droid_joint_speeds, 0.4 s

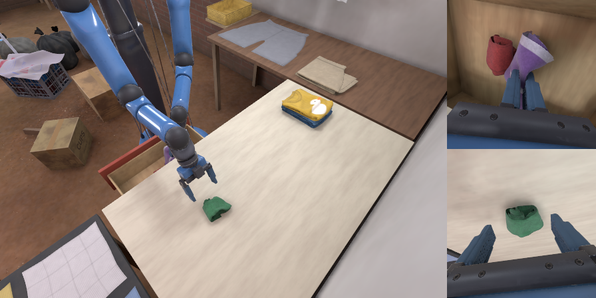R joints 2 30 70 0 -74 -1, 712 -233 835, 44 0 -90, 1 100 0, 94. L joints -44 13 70 16 -69 40, 384 -165 682, 0 -37 -93, 1 93 -37, 11. Torso joints 646. Base. Camera 1057 -445 1566, -46 42 -78, 70 72 -2

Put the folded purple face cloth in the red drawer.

[0.00, 0.00, 0.00, 0.00, 0.00, 0.00, 0.00, 0.08, -0.06, -0.01, -0.09, -0.03, -0.05, 0.94, 0.000, 0.000, 0.000, 0.000]
